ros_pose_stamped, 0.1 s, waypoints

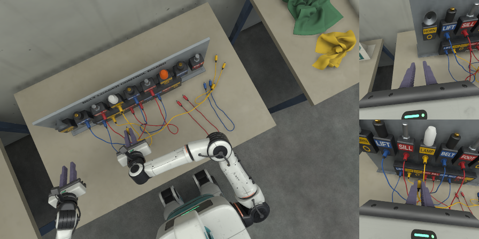R 556 83 212, 70 -1 -71, -1 -100 0, 12. L 534 372 239, 71 0 -71, -1 -100 0, 26. Base. Camera 389 -86 1284, 10 -6 -99, -46 -89 0
right_pose: {position: {x: 0.5556, y: 0.0829, z: 0.2118}, orientation: {x: 0.925, y: -0.007, z: 0.381, w: 0.004}}
right_gripper: {position: 0.0120}
left_pose: {position: {x: 0.5344, y: 0.3725, z: 0.2389}, orientation: {x: 0.924, y: -0.003, z: 0.383, w: 0.000}}
left_gripper: {position: 0.0264}
base: {forward: 0.0000, left: 0.0000, turn_left: 0.000}

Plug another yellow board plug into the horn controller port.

right_pose: {position: {x: 0.5867, y: 0.0928, z: 0.1471}, orientation: {x: 0.924, y: -0.006, z: 0.383, w: 0.003}}
right_gripper: {position: 0.0005}
left_pose: {position: {x: 0.5350, y: 0.3724, z: 0.2385}, orientation: {x: 0.924, y: -0.006, z: 0.383, w: 0.000}}
base: {forward: 0.0003, left: 0.0000, turn_left: 0.000}
